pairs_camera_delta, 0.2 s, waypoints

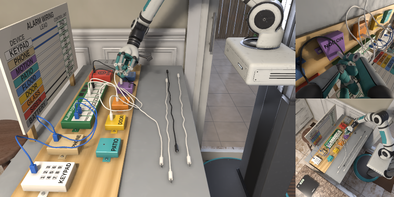R -122 -107 1109, -34 93 -13, -83 -36 -42, 16, tips 0 32 88, 6 -4 143, -4 -9 126, -5 3 142, 18 5 103. Base. Camera 1377, -1 -87 -49

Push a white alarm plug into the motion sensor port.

position x=+1 y=+2 z=+0 rotation rx=+0.0 ry=+0.0 rz=-0.1 grip=+7 thumb thumb_x=+0 thumb_y=-4 thumb_z=+12 index index_x=-15 index_y=+6 index_z=-12 middle middle_x=-8 middle_y=-7 middle_z=-14 ring ring_x=+10 ring_y=-12 ring_z=-12 little little_x=+2 little_y=+2 little_z=-10
